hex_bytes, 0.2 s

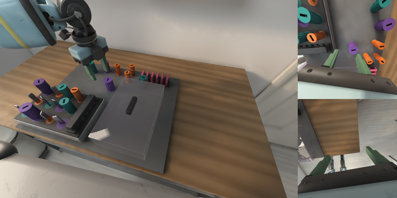R 330 139 136, 0 100 0, 98 0 -20, 110. L -196 315 379, 0 100 -1, 55 1 84, 54. Base. Head 11 52. Camera 1222, 0 79 61, 100 0 0

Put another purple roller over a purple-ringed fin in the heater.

8008008008008008000007F18CC8B98018046D4812800800800800800
